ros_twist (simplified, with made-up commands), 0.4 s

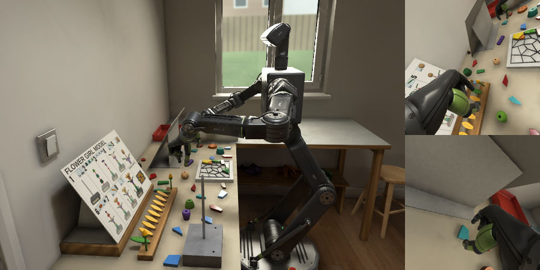R 497 -213 818, -1 -1 -100, 93 -37 0, 29, tips 15 17 125, 15 77 125, 6 44 74, -10 41 66, -21 39 59. L 459 384 960, 0 0 -100, -68 73 0, 17, tips 15 -24 124, 15 -70 125, 7 -44 74, -9 -40 66, -21 -39 59. Base. Camera 249 1473 1438, 11 -94 -31, -99 -11 -2

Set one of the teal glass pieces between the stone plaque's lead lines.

right_twist: {linear: {x: 0.001, y: -0.002, z: -0.011}, angular: {x: 0.00, y: -0.02, z: -0.02}}
right_gripper: {position: 0.028}
right_thumb: {thumb_x: 0.000, thumb_y: 0.000, thumb_z: 0.000}
right_index: {index_x: 0.000, index_y: 0.000, index_z: 0.000}
right_middle: {middle_x: 0.000, middle_y: 0.000, middle_z: 0.000}
right_ring: {ring_x: 0.000, ring_y: 0.000, ring_z: 0.000}
right_little: {little_x: 0.000, little_y: 0.000, little_z: 0.000}
left_twist: {linear: {x: 0.000, y: 0.000, z: 0.000}, angular: {x: 0.00, y: 0.00, z: 0.00}}
left_gripper: {position: 0.017}
left_thumb: {thumb_x: 0.000, thumb_y: 0.000, thumb_z: 0.000}
left_index: {index_x: 0.000, index_y: 0.000, index_z: 0.000}
left_middle: {middle_x: 0.000, middle_y: 0.000, middle_z: 0.000}
left_ring: {ring_x: 0.000, ring_y: 0.000, ring_z: 0.000}
left_little: {little_x: 0.000, little_y: 0.000, little_z: 0.000}
cmd_vel: {linear: {x: 0.000, y: 0.000}, angular: {z: 0.000}}
